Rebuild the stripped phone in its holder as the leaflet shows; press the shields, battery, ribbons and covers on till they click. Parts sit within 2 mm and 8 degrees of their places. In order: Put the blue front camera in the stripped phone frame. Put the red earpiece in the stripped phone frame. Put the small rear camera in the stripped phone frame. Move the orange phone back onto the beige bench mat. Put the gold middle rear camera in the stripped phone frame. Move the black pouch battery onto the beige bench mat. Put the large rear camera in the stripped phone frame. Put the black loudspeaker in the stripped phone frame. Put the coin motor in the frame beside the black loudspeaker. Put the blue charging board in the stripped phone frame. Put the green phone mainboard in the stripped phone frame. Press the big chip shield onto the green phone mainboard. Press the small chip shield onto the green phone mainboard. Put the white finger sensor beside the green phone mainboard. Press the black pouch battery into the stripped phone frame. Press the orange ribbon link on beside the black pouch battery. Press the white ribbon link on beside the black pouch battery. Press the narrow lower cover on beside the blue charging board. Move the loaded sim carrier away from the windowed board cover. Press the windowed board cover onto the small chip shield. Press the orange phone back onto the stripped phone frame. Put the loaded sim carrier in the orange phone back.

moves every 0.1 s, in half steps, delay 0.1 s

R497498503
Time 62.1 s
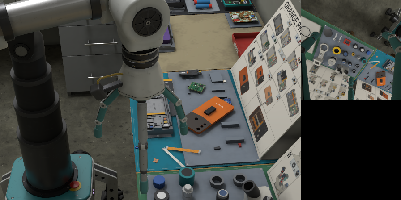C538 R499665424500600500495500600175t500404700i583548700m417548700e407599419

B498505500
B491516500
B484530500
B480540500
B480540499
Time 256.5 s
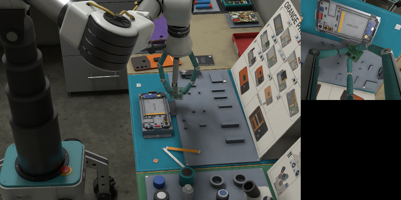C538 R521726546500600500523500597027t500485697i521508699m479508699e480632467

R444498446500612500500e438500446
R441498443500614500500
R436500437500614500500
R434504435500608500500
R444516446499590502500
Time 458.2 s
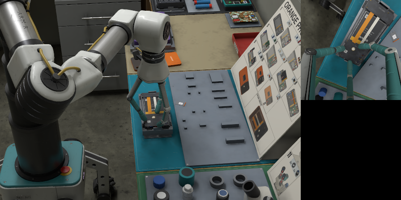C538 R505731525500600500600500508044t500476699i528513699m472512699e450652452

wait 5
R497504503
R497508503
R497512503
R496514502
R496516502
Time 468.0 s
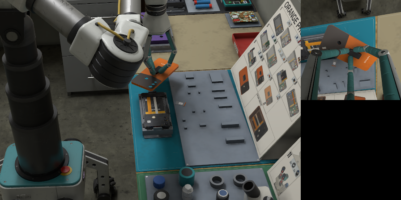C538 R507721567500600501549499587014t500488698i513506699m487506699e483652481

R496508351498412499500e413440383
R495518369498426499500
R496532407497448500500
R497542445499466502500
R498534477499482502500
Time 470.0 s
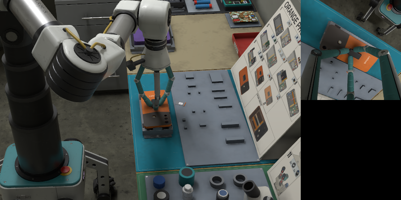C538 R506730538500600500491500600014t500488698i514507699m488506698e466642458

R499498502
hold
hold
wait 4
R499496502
R499494502
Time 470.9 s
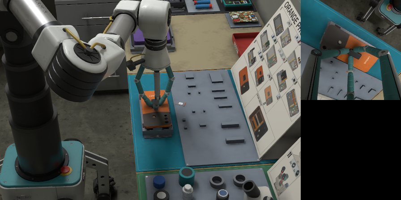C538 R506730538500600500491500600014t500488698i513507699m487506698e466642458

R497492503t500503499
R497490503
hold
hold
R497496500
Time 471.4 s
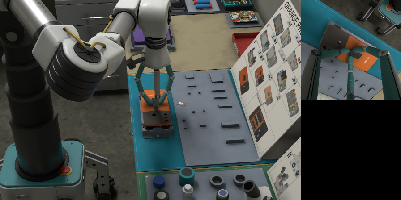C538 R506729538500600500491500600014t500488698i513507699m487506699e466642458

hold
hold
Rm513497496
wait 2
R499500502t500502499
hold
R499502502501498498500
R499504502
R496506502
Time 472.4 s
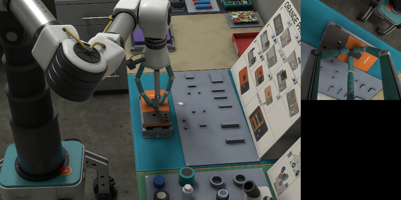C538 R506729538500600500491500600014t500488698i513507699m487506699e466642458

R497504503500500500500
R497504503
R499504502m513498496
R499506502
R499508502
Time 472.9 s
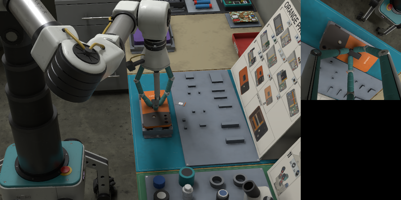C538 R506730538500600500491500600014t500488698i513507699m487506698e465642457

R499498502
hold
hold
hold
Rt500502500
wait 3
R499500502i486496495
R497502500
hold
hold
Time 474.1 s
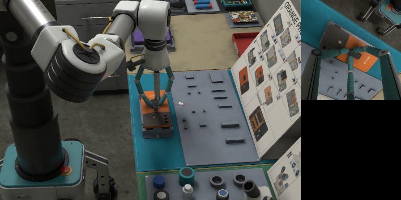C538 R506730538500600500491500600014t500488698i513507699m487506698e465642458

R496502502
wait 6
Ri485496495
hold
Ri486496495
hold
hold
Ri485496495
hold
R496500502i486496495
R494500500m512499497
Ri485496495
hold
Ri486496495
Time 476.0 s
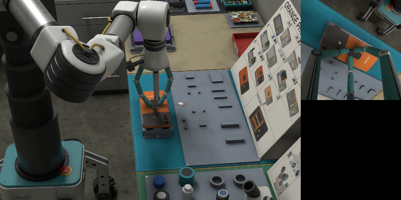C538 R506730538500600500491500600015t500488698i513506698m487507698e465642457

hold
R496500502
hold
Rt500502499i485496495
hold
R497500500
Ri486496495
hold
Rm514497496
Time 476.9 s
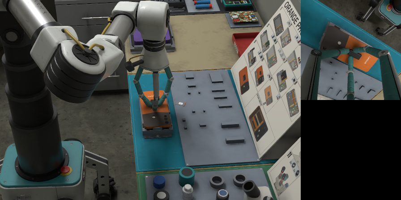C538 R506730538500600500491500600014t500488698i512507698m486507699e465642457

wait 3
R499500502
hold
Ri487497496
R499500502500502500500
R500498503
hold
R500500503
R500500503500502500500i486497495
R500498503
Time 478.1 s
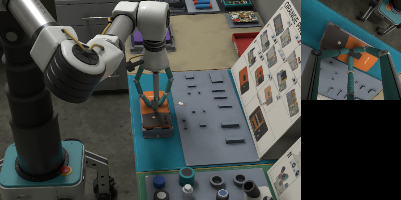C538 R506730538500600501492499600015t500488698i512507698m487507699e465642457

R500498503
hold
R500500503i486497496
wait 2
R499502502
R499506502
R499512502
R499516502
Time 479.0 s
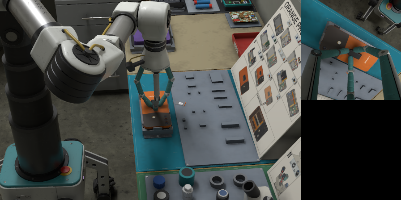C538 R506731538500600501492499600014t500488698i513507698m487507698e465643458

hold
R497518500
Rt500505498i489495497m511495497
hold
hold
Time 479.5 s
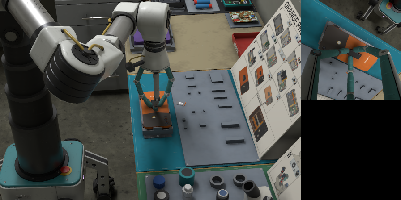C538 R506731538501600501492499600014t500488698i513506698m487506698e465643458

hold
R498510499t500503499i493498498m506498498
R498504499t500501500i499500500m501500500
R498502499t500499500i501500500m499500500
R498500499i501501500m499501500
R497496500
R497490500t500499500
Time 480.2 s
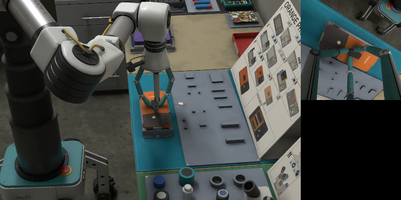C538 R506731538500600501492499600016t500487697i515506697m486506697e465643458

R497480500
R497472500
hold
R497486503t500497501i501501501m499501501
Rt500496502i501502502m498502502
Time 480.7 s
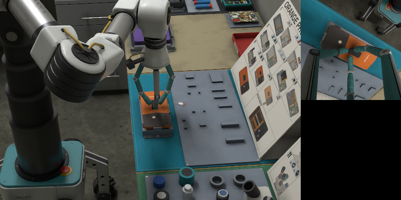C538 R506728538500600501492499600018t500486697i515507697m486507698e465642457

Ri501502502
Rt500498501i501502501m499502501
hold
R505490504500496500500i499500500m501500500
R513478509500488500500t500505499i493496498m506496498
R533472520498466499500t500502500i498499500m502499500
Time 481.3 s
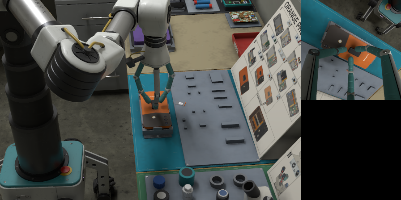C538 R506727538500600501491499600024t500482699i516509699m484509699e465641457

R552478534498436499500t500502500i498499500m502499500
R568490543500410500500t500505499i494497498m507497498
R576498547500394500500t500501500i498499500m502499500
R574508546500386500500i502501501m498501501
R568524543500384500500t500497501e553492551
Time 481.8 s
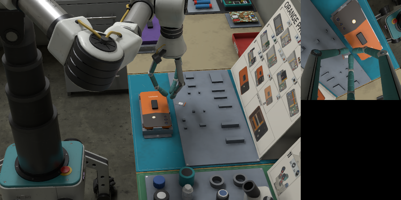C538 R518724545500600501443499582011t500487699i510506698m491506698e474640464

R555540537498396499500
R539552526498420499500
R519548514500446497500
R506532505
R500514503501488498500
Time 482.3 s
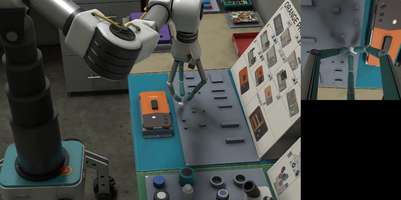C538 R528733551499600500406500535018t500485699i513507699m487508699e483641473

hold
hold
hold
R497480500500508500500
R493464499500522500500
R490460496500552500500
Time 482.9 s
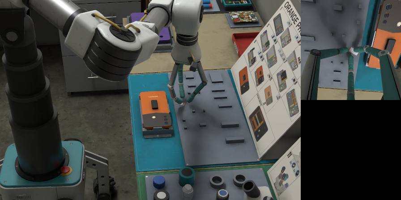C538 R528734551500600500406500533018t500485699i513507699m487508699e482642474

R483468496500582500500
R478482495500604500500
R478492495498614499500
R480500493499618502500
R481506494499620502500e482520490
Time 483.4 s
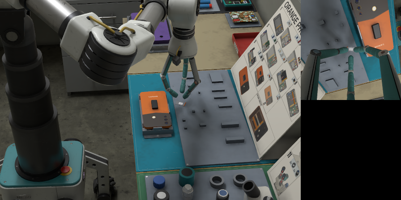C538 R525728550500600500443500582018t500485699i513507699m487508699e479643470

R485512495500620500500e482520493
R489516498500616500500
R492524501500606500500
R494528500500592500500
R496522502500562500500
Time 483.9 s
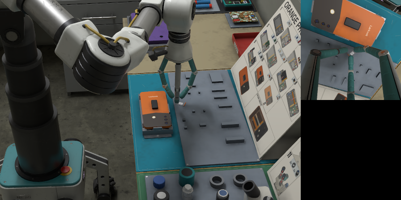C538 R522731548500600500513500599018t500485699i513508699m487508699e476647470

hold
hold
hold
hold
hold
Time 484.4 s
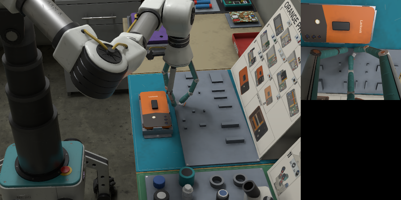C538 R522734549500600501539500592018t500485699i513507699m487508699e475650470

R499486502498480499500
R499474502498458499500
R499466502500436500500
R499462502500426500500
R497462500500424500500
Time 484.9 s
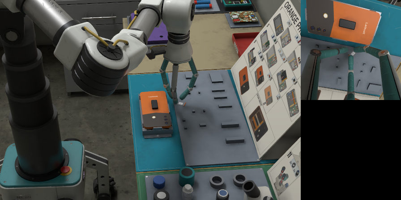C538 R522731548500600500517500599018t500485699i513507699m487508699e476648470

R499464502500432500500
R497474500500452500500
hold
hold
hold
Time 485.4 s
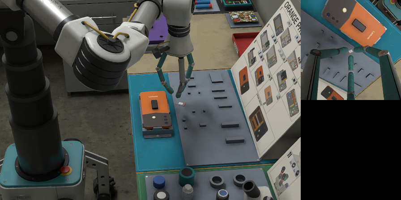C538 R522726548500600501480499598018t500485699i513507699m487508699e477644469

hold
hold
R508490507498484499500
R518484510498464499500
R527494515500436500500e524482515
R527510515499414502500
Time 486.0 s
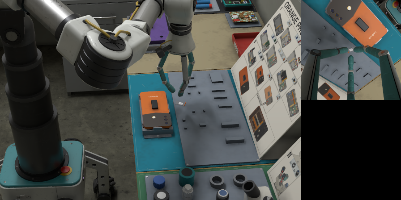C538 R524724549501600500468500595018t500485699i513507699m487508699e478643469

R521526513500398500500
R513536509500392500500
R506542505500402500500
R502544504498420499500
R499532502498448499500
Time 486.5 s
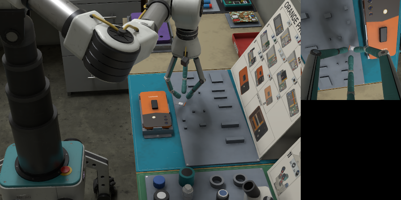C538 R528731551499600500416499554018t500485699i513507699m487508699e482642473

R499518502
R497506500501490498500
R499500502
hold
hold
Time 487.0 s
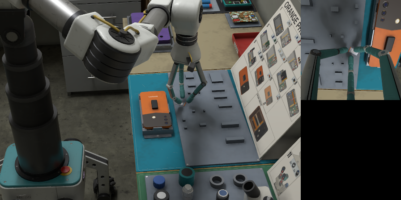C538 R528734551500600500408500539018t500485699i513507699m487508699e482643474

R499500502500498500500
R499504502500492500500
R499508502500490500500
R499510502
R499510502
R497508503
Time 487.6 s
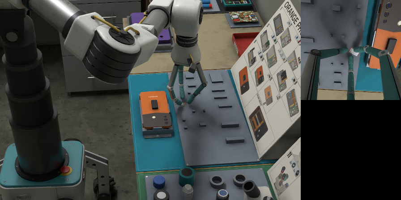C538 R528736551500600500406500535018t500485699i513507699m487508699e482643474

R497508503
R497508503
R499508502
R499498502
hold
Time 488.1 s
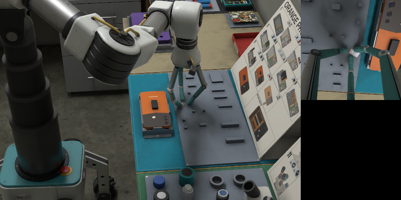C538 R528737551500600500406500534018t500485699i514508699m487508699e482644474

hold
hold
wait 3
Rt500505500i496498500m504498500
hold
Rt500505500i496498500m504497500
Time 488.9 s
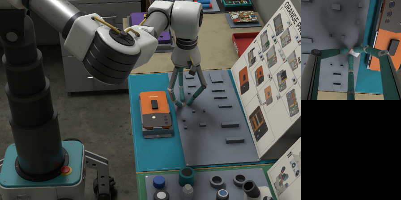C538 R528737551500600500406500534013t500487699i512507699m489507699e482644474

Rt500505500i496498500m504497500
Rt500505500i499500500m500500499
Rt500505500i500500499m500501500
Rt500502500i498499499m502499499
Rt500503499i493496498m508496498
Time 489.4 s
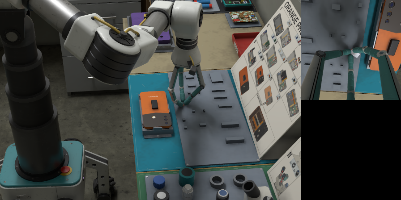C538 R528737551500600500406500534006t500495699i511506699m490506700e482644474

Rt500504497i489494496m511494496
R497500500
hold
Rt500503499
R499502502
hold
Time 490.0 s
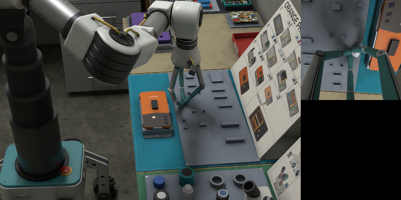C538 R528737551500600501406500534004t500496698i511503699m490504699e482644474

R499500502
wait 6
R499498502
R499496502
R499494502
R499488502
R496470502
R491452498500504500500
R476436488499528502500
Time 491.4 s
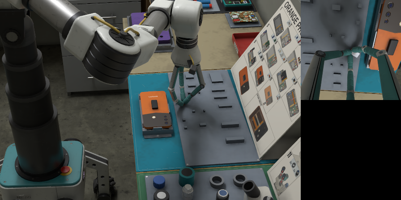C538 R528736551500600500406500534004t500496698i511503699m490504699e482643474

R461432474499560504500
R447444467498588506500
R442460463496604507500
R442478463495610509500
R447488467493614508500e465500467
